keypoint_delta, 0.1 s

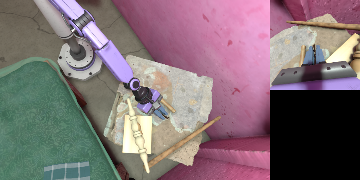R 126 898 131, 60 67 -43, -58 0 -81, 12. Camera 1639, 1 97 26, 100 -1 0

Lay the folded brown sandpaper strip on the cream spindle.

R488460491499500499505500506
